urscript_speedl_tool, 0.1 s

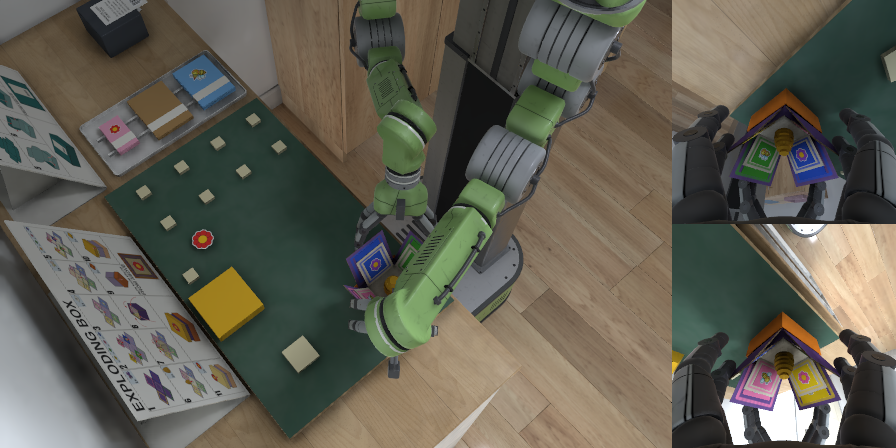R 80 1119 536, -3 93 -37, 100 0 -8, 124, tips 18 -70 147, 18 70 146, -18 69 147, -18 -69 146. L 68 1118 395, 3 93 37, -100 0 8, 124, tips 18 70 147, 18 -70 147, -18 -69 147, -18 69 147. Base. Camera 2085, -3 89 46, 100 3 0

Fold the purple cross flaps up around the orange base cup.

speedl(in_tool([0.149, -0.002, 0.006, 0.00, -0.09, 0.00]), a=5) # right
rq_move(6) # right
set_thumb([0.000, 0.016, 0.004]) # right
set_index([0.000, -0.012, -0.004]) # right
set_middle([0.000, 0.010, -0.003]) # right
set_ring([0.000, 0.009, 0.002]) # right
speedl(in_tool([0.148, -0.001, 0.006, -0.01, -0.07, -0.04]), a=5) # left
rq_move(6) # left
set_thumb([0.000, -0.011, 0.001]) # left
set_index([0.000, 0.000, 0.000]) # left
set_middle([0.000, 0.000, 0.000]) # left
set_ring([0.000, 0.000, 0.000]) # left
set_base([0.000, 0.000, 0.00])
